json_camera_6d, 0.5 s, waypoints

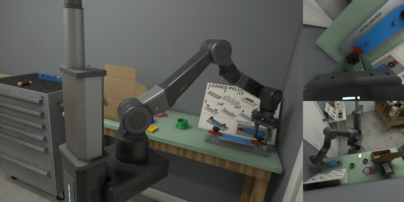R 554 187 1029, -7 95 30, -52 -30 80, 47. Base. Camera 1382, 7 -95 -30
{"arm": {"position": [0.554, 0.187, 1.029], "rotation": [-0.850, 0.101, -0.517, -0.522, -0.296, 0.800], "gripper": 0.047}, "base": [0.000, 0.000, 0.000]}

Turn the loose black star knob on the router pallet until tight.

{"arm": {"position": [0.554, 0.187, 1.030], "rotation": [0.090, 0.309, -0.947, -0.993, -0.042, -0.108], "gripper": 0.047}, "base": [0.000, -0.001, 0.000]}
